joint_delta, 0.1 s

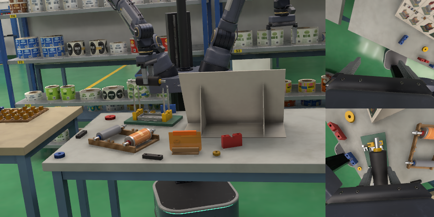R joints 27 19 28 114 -36 55 -31, 394 -260 205, 0 1 -100, 80 -59 0, 44. L joints -6 12 -24 90 -15 73 -13, 425 374 325, 0 0 -100, 0 -100 0, 110. Torso joints 595. Base. Camera 2252 -457 565, -96 13 -26, 15 98 -8

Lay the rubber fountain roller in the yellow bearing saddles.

R508562488546411422539490 L501501500501500497500500 T501 B500500500
